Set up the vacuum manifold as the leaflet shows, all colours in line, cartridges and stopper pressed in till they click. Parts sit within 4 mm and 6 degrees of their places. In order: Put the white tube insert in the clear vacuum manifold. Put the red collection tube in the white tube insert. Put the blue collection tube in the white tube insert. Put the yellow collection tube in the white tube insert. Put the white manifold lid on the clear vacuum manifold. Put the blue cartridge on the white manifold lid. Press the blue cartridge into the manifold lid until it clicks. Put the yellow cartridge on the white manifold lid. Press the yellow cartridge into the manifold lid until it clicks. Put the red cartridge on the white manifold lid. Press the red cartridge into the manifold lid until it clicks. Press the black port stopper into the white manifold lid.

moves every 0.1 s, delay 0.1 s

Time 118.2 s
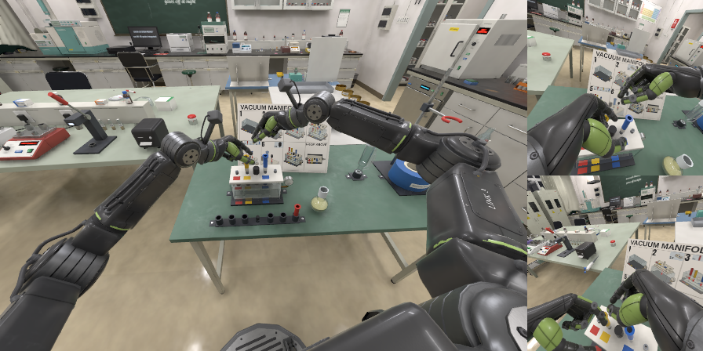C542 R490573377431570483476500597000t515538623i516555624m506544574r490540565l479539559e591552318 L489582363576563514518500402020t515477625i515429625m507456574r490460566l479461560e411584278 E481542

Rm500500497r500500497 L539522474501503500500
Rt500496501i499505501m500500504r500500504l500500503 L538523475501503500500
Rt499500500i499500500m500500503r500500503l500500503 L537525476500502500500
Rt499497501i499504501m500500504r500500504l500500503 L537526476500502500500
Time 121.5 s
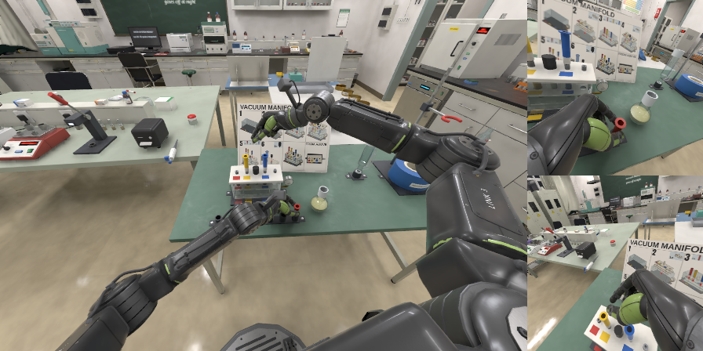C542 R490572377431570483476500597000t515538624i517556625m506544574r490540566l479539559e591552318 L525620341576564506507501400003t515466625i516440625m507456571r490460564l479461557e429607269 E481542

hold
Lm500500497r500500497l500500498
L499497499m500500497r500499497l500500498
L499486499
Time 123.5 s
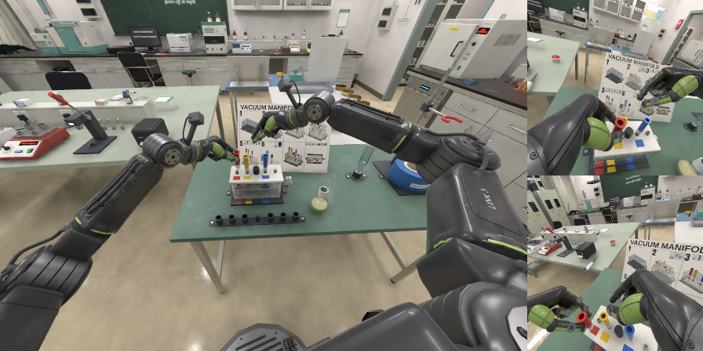C542 R490573377431570483476500597000t515538624i517556625m506544574r490540566l479539559e591552318 L473583367574564517522501402002t515465625i515440626m507456565r490459558l478459552e405583274 E481542

L495515512
L498509504
L499503500
hold
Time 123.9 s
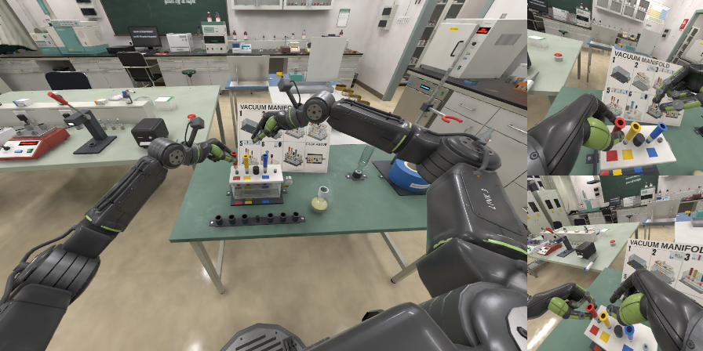C542 R490573377431570483476500597000t515538624i517556625m506544574r490540566l479539559e591552318 L471589372574564519524501403002t515465625i515440626m507456565r490459558l478459552e407584275 E481542

hold
L500500498501500499500
L501501498501500498500
L500501498
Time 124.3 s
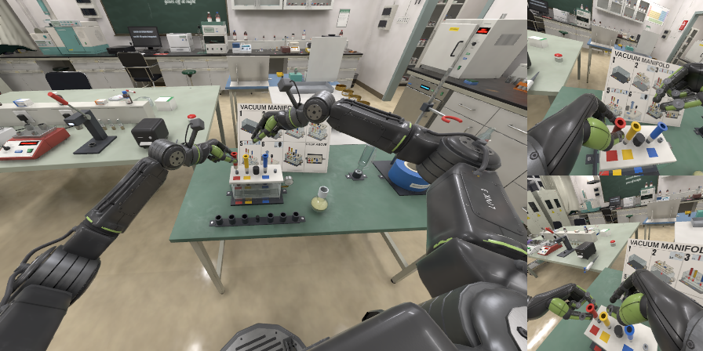C542 R490572377431570483476500597000t515538624i517556625m506544574r490540566l479539559e591552318 L471589372575564519524501403002t515465625i515440626m507456565r490459558l478459552e407585275 E481542

hold
hold
R490504496 L500500499
R480509494 L500501499
R470512491 L499502499
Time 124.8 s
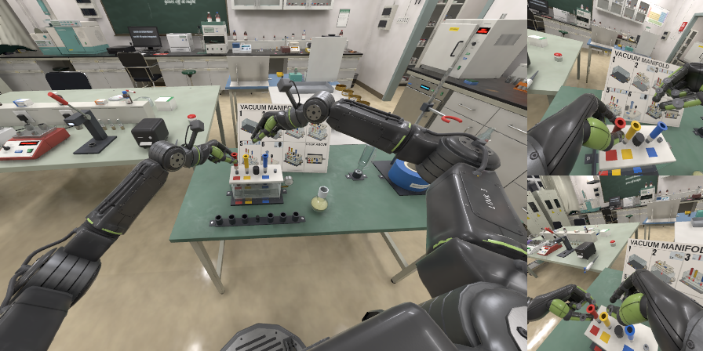C542 R488573377431570483476500597000t515538624i517556625m506544574r490540566l479539559e590552318 L471590372575563519524501403002t515465625i515440626m507456565r490459558l478459552e407586275 E481542

R465510491 L499502499
R469510492
R478509494
R489506496 L500500498
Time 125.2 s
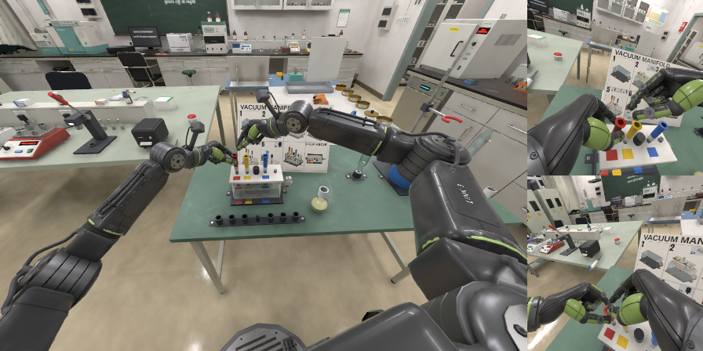C542 R476578374431570483476500597000t515538624i517556625m506544574r490540566l479539559e583554323 L471591373575563519524501403002t516465625i515440626m507456565r490459558l478459552e407586274 E481542

hold
hold
hold
R499504498
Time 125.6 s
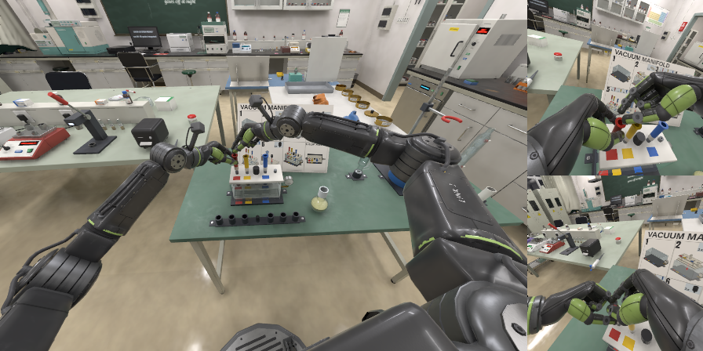C542 R473580373431570483476500597000t515538624i517556625m506544574r490540566l479539559e581555324 L471591372575563519524501403002t516465625i515440626m507456565r490459558l478459552e407586274 E481542

R500509498
R500510499
R500507499 L500501499
R499507499
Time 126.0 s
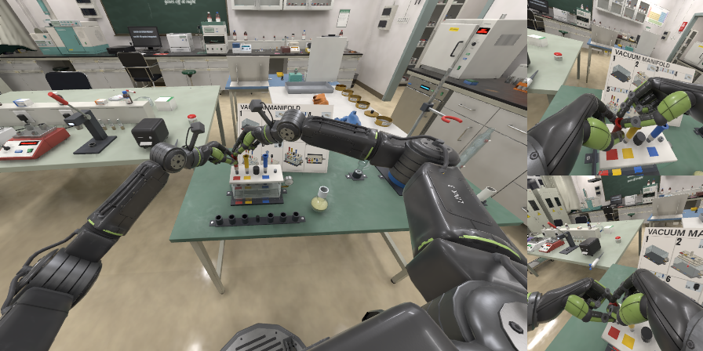C542 R473583373431570483476500597000t515538624i517556625m506544574r490540566l479539559e581556323 L471591372575563519524501403002t516465625i515440626m507456565r490459558l478459552e407586274 E481542

R499507499e498499501 L500502499
R499509499i499500500e498499501
R500511499t498500500e500502500 L500502499
Rt497500500e499506500
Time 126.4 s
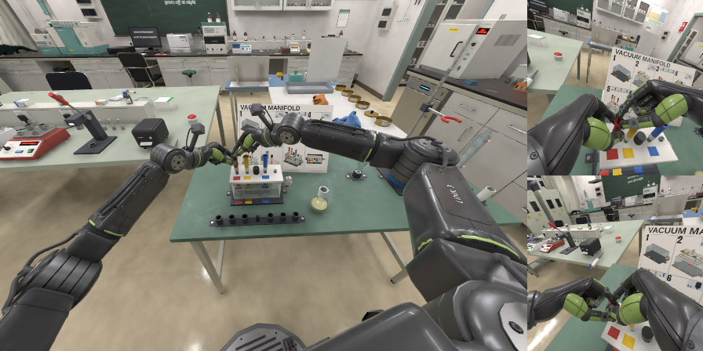C542 R473585373431570483476499597000t517537624i517556625m506544574r490540566l479539559e581556324 L471591373575563520524501403002t516465625i515440626m507456565r490459558l478459552e407587275 E481542

hold
Rt496500500 Lt501493498i501508498r500499500
Ri499501501 Lt502494498i501507498m500500501r500500501l501501501
R500506497i499502501 Lm500500502l501501502
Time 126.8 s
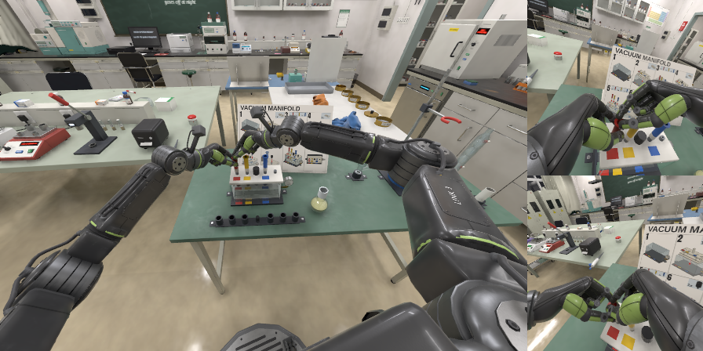C542 R473587373430570483476499597000t517537625i516556625m506544574r490540566l479539559e581558323 L471593373575563519524501403002t515465625i515440626m507456565r490458558l478459552e407587274 E481542

Lr500500502
Lm500500502
R500504498t495500499
R499503498
R499501499
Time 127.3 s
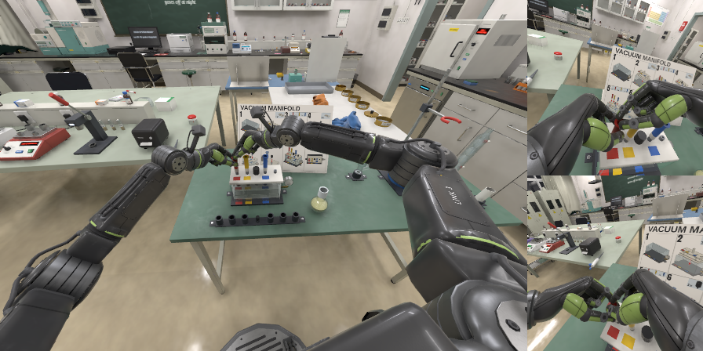C542 R473586373430570483476499597000t516537625i516556626m506544574r490540566l479539559e581558323 L471593373575563519524501403003t515466625i515440626m507456567r490458560l479460554e407587274 E481542

R500499499t495495500i498508500 Lt501497499i501504499
R500496498t496494500 Lt499500500i500501500
R500493498t496493500i498508499 Lt500502500i500498500
R499490498t498494500i500501500 Lt500504500i499495500
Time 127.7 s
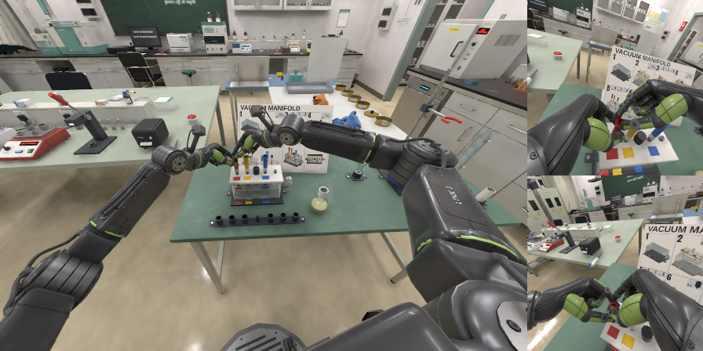C542 R473586373431570483476500597002t513535624i515561626m506544574r490540566l479539559e581557323 L471593372575563519524501403004t515467625i516439626m507456568r490458560l479460554e408587274 E481542

R499491499t502499500i500498500 Lt500510499i499490499m500500502r500501501l500500501
Rt503502500 Lt500510499i499490499m500501503r500500502l500501502
Rt503502501 Lt500507500i500494500m500501504r500500502l500502503
Lm499501503r500500502
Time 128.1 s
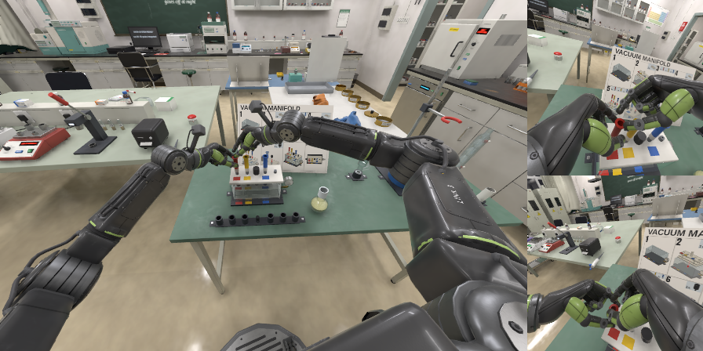C542 R473583373431570483476500597007t513531624i515561626m506544574r490540566l479539559e581556323 L471592372575563519524501403016t515475624i515431625m507456569r490459561l479460555e407587274 E481542

Rt501501500 Lm499500502r500500502l500500502
Lm499500502r500500502
Lr500500502l501500502
Ll501500502
Lm500499501r500501501
R500494498500499499500 Lr500501501
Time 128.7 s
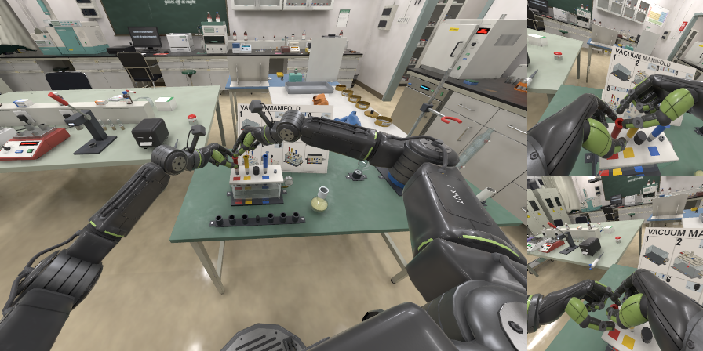C542 R473583373431570483476500597004t515533624i515561626m506544574r490540566l479539559e581556323 L471592372575563519524501403020t515478625i515428626m506457573r490459565l479461559e407587274 E481542

R500487497501498498500
R504488489502497497500t500494500i499505500 L496492498
R511499476502496494500 L489481496
R518511466502496493500i500505500e520497490 L481475492500498500500
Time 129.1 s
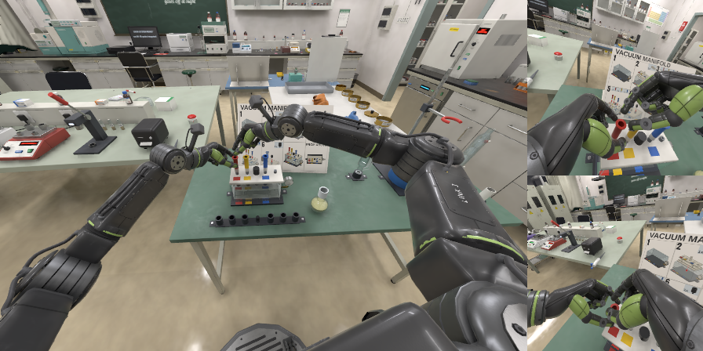C542 R475580370434573482473500596008t515531624i515563626m506544574r490540566l479539559e582554323 L470591372575563519524501403020t515478625i515428626m506456574r490460566l479461560e407587274 E481542

R520520461502496493500e524499487 L476476486500495501500
R520526461501496494500 L470482479499493502500
R519529463501496494500 L461487472499492502500
R518533466501496495500 L456492467499492502500
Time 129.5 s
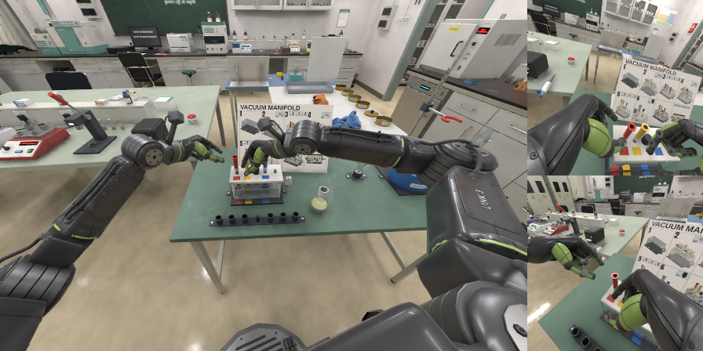C542 R484590355443580481468500595013t515527624i515566626m506544574r490540566l479539559e592554318 L459581366572565525532501405020t515478625i515428626m506456574r490460566l479461560e399584270 E481542

R516537468502496495500 L454494464499493502500e466497465
R513541472502496495500 L455496464499493502500e467495462
R511543478501496495500 L455498464499493502500
R508540485501497495500 L456502464499493502500
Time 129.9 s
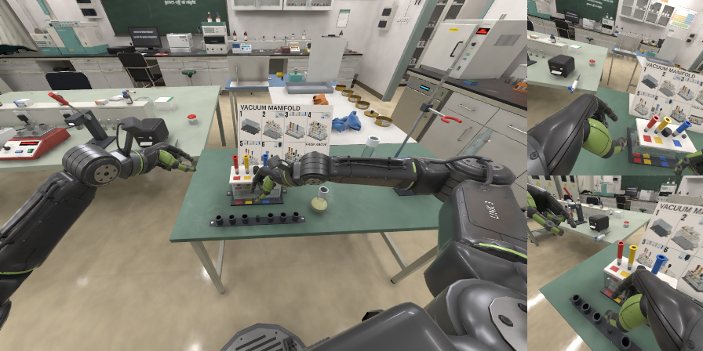C542 R491607343450584480462499593013t515527624i515566626m506544574r490540566l479539559e599559313 L440580351567567532543501410020t515478625i515428626m506456574r490460566l479461560e385583255 E481542

R504532491501497497500 L457504465498493502500
R501520495501498498500 L463507469498493502500
R500508498 L474511478498492502500
R500501500 L486510487499494501500
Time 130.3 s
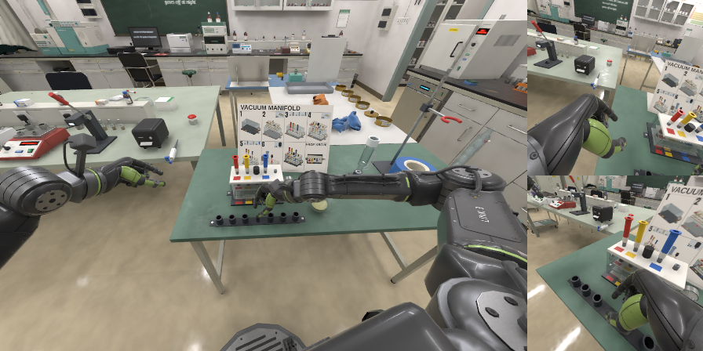C542 R493619339454586480459500591013t515527624i515566626m506544574r490540566l479539559e600565312 L423582338561570538553501415020t515478625i515428626m506456574r490460566l479461560e376582237 E481542

hold
L500500499
L500499499500500501500
L500499499
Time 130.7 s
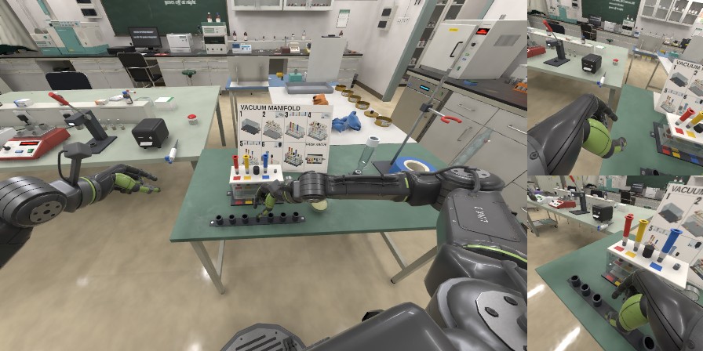C542 R493619340454587480459500591013t515527624i515566626m506544574r490540566l479539559e599565312 L421584336559570540556501417020t515478625i515428626m506456574r490460566l479461560e374582232 E481542

hold
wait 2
R501499500 L501499500
hold
hold
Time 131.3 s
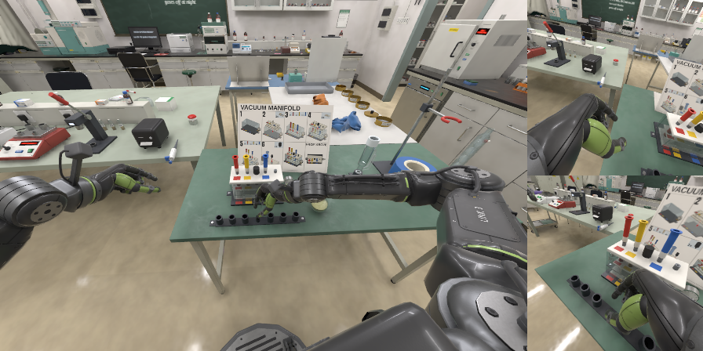C542 R493619340454587480459500591013t515527624i515566626m506544574r490540566l479539559e600565312 L421585336558571540556501417020t515478625i515428626m506456574r490460566l479461560e375582233 E481542

hold
R500510499
R500520499
R501521499
R500516499e498505501
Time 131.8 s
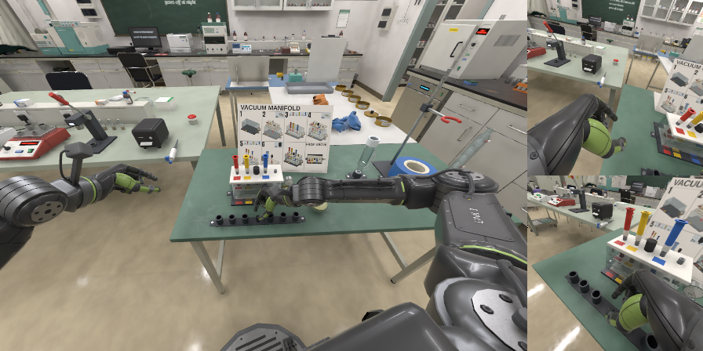C542 R493625340454587479459500591013t515527624i515566626m506544574r490540566l479539559e599567312 L421585336558571540556501417020t515478625i515428626m506456574r490460566l479461560e375582233 E481542

R500509499
hold
hold
Rt500505500i500494500
hold
